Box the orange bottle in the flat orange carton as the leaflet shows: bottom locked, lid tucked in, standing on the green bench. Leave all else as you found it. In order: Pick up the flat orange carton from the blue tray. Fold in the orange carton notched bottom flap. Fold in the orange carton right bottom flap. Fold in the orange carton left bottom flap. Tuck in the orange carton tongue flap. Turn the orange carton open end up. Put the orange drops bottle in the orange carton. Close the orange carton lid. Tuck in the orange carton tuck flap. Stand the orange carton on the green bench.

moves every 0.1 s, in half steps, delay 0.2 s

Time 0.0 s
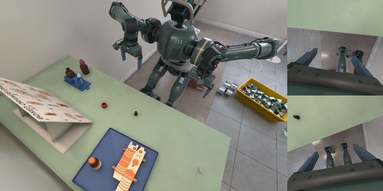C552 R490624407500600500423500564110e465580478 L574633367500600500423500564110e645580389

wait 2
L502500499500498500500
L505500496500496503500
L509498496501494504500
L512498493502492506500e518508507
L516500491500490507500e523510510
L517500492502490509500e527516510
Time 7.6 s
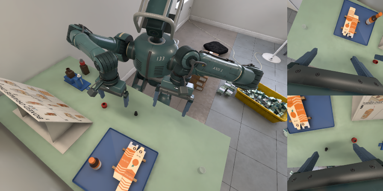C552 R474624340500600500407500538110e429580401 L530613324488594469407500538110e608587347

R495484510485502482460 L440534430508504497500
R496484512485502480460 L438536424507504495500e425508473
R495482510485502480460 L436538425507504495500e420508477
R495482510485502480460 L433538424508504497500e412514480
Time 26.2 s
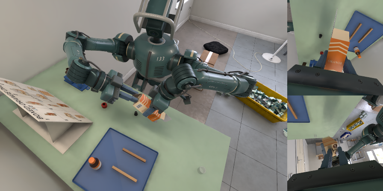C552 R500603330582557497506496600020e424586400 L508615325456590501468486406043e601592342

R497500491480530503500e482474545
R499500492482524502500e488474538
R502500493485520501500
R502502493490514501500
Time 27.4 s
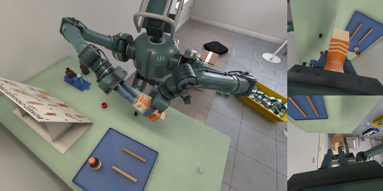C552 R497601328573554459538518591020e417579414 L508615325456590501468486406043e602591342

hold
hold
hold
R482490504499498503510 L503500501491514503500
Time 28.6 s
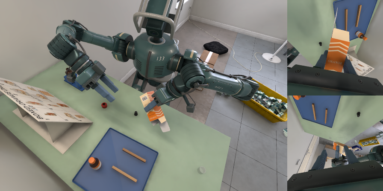C552 R479596326564572473500535594055e419580410 L512615327447585499428454448043e608598342

R470518470475464545500 L512498511467556509500e521520505
R472518468477464542500 L513498508467556509500
R471520466477464542500 L513498506465554510500
R471518466475464543500 L510498503463552509500
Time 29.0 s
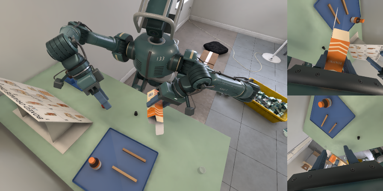C552 R473601319545585474461545580055e428578403 L515614329440580501420440494043e613602343

R471516466475464545500 L508498497461552509500
R471514466475464545500 L507498491458550508500
R473514465475464545500 L505500485455548510500
R470512464475464543500 L503498484455546511500
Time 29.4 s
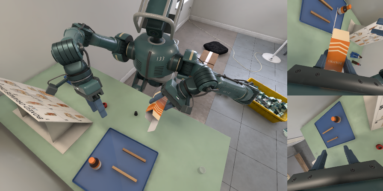C552 R467604312526591468431541560055e433578399 L517614329436577503429439536043e616607344

R472512463475464543500e501494504 L502498482455546511500e512512504
R475516464477466542500 L504498482455546511500
R475520466478468540500 L505498483453546510500
R478536467483474531500 L503498484453546510500
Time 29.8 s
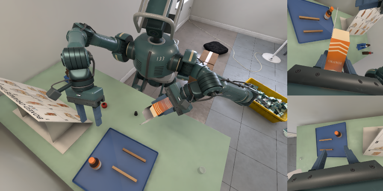C552 R460607303505588453406519527055e434577399 L518613325430572502458457580043e618610344

R484554472488482521500 L503500484455544511500
R492572477493492511500 L503498484455544511500
R498584482497498503500 L503498484455544511500
R499580485 L502498487461538509500
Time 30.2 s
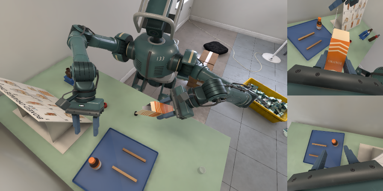C552 R457615297496583444400502509055e432579398 L518613322426567503488482598043e620614345

R498562488e499516490 L503500490470530506500
R500534494e502506495 L501500497484518503500
hold
L500500500
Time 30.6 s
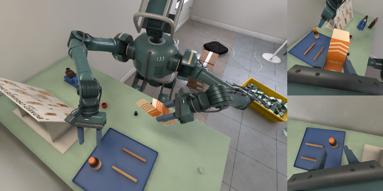C552 R456632294495582443400500508055e430585396 L519612319422562506518513598043e620618344

hold
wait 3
R503510478500498500495 L500500500498500501500
R505520454
R509530446501498502500
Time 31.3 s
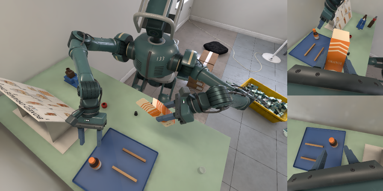C552 R456633294496582443400500508055e430585395 L519613319422562507519513597043e619618344

R506530451501498502496
R502528463
R500526475
R498522482
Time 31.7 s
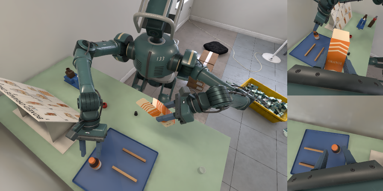C552 R458638283496582443400500507046e438592387 L519613319422562506519514597043e620618344

R500518487
R500510494
hold
R500500500
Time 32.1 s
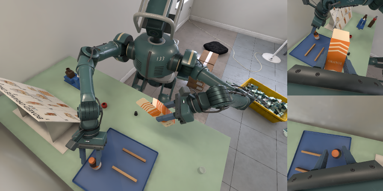C552 R458643279496582443400500507046e441597383 L519613319422562506519514597043e620618344

R500500500500500500467
hold
hold
hold
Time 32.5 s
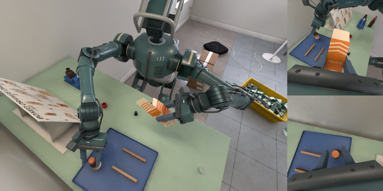C552 R458644279496582443400500507041e441597383 L519613319422562506519514597043e620618344

hold
hold
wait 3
R500484500 L496500501
R501464502 L490500501
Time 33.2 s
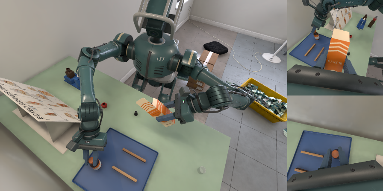C552 R458644279496582443400500507021e441597383 L519613319422562506519514597043e620618344

R501440510 L484502503
R503426520 L483502506e492490496
R506412530 L479502507
R508404535499500498500 L479502507
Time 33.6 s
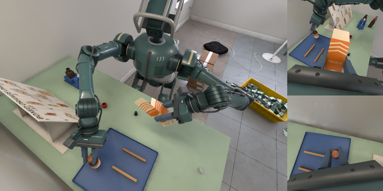C552 R458636280496582443400500507021e441595384 L517613319422562506519514597043e618618343

R506404542499500496500 L479504505
R506412549498500494500e480448541 L477502506
R507430561494502483500e454454556 L477502508
R506452576492502471500e424468573 L479504507
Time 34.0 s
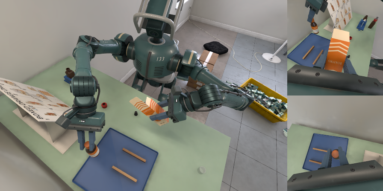C552 R459616287497582443400501507021e440585390 L513613321422562506519514597043e616617342

R502474590491502461500e402490589 L477504506
R503486601488502453500e393508601 L477502506
R505492606487502450500e396526608 L479502505
R505492606487504450500e409538608 L479502507
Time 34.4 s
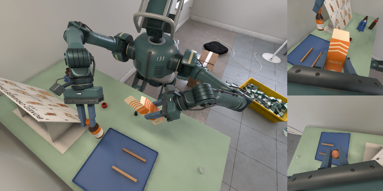C552 R460605303511578438402520508021e425578406 L508614322422562506519514597043e613616340

R506490602487504450500e422548605 L479502507
R508492597487502451500e437552598 L479502505
R523498577491502461500 L477502506
R539504550492502471500 L479504505
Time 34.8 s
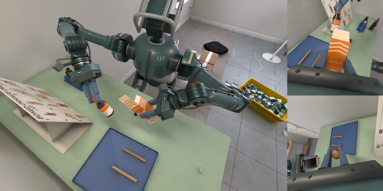C552 R461602326536561430417555506021e405585429 L503615324422562506519514597043e610615339

R548510517496500482500 L484504503
R550512497497500491500 L486502503
R533510493499500496500
L498500501
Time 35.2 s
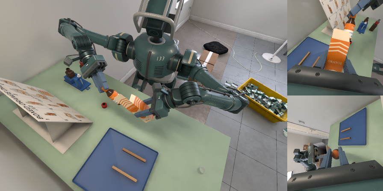C552 R468603338547548426432573503021e399590440 L498615325422562506519514597043e607615337

hold
hold
hold
hold
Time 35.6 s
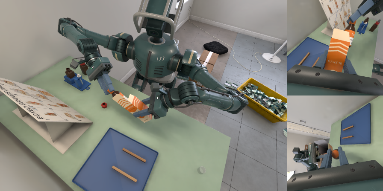C552 R472604337548546426433574503021e401589437 L497615325422562506519514597043e606615337

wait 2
R476476504499500498500
R455452510501500497500
R460448506501500497500 L498500501499500498500
R482454496e504490501 L500500500
R504456482e516476484
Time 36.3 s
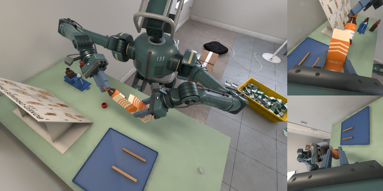C552 R467599338548546426433575503021e399591440 L497615325422562506519514597043e606615337

R520456474e522470471
R526462472e522470467
R526472476
R522488484
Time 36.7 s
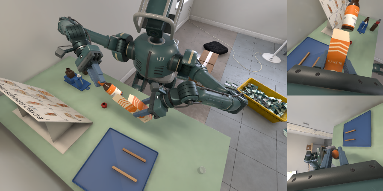C552 R467589335549547426434575503021e402587436 L497615325422563506519514597043e606615337

R519504489
R518512492
R519518493
R520518495
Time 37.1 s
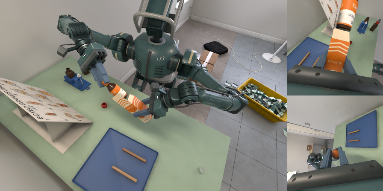C552 R472586331549546426434575503021e405583432 L497615325422563506519514597043e606614337

R518514496
R509508497
hold
hold
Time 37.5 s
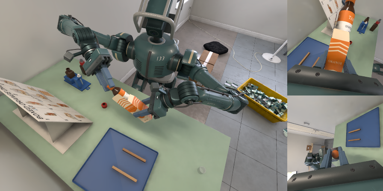C552 R476590329549546426434575503021e406582430 L497615325422563506519514597043e606614337

hold
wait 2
R514512497
R529526492
R540534488
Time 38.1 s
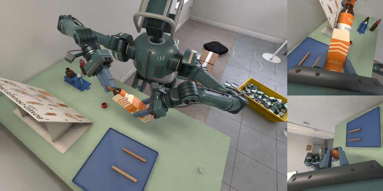C552 R477590329549546426434575503021e406582430 L497615325422563506519514597043e606614337

R542536487e523480481
R538534489
R531526491
R521520495
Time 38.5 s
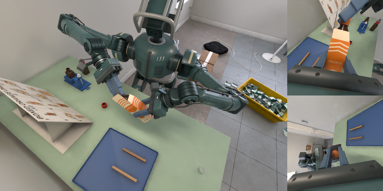C552 R484597327549546426434575503021e410579426 L497615325422563506519514597043e606615337

R513512495500500500510
R506504498500500500504
hold
R500500500
